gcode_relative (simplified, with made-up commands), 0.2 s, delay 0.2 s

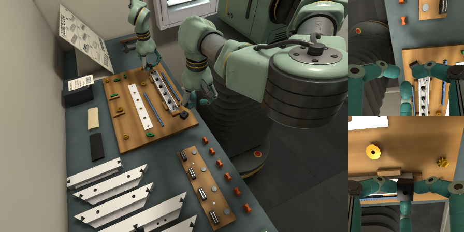R 413 -208 833, 1 0 -100, -56 -83 -1, 24, tips 0 -22 133, 17 10 133, -15 8 132. L 349 169 905, 0 0 -100, 91 42 0, 21, tips 0 18 132, 16 -9 132, -16 -9 133. Base. Camera 550 561 1368, -18 -62 -77, -92 38 -8

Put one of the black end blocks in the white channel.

T1 G91 G1 X-0.2 Y-0.3 Z-0.6 A0.0 B0.0 C0.0 S9.0
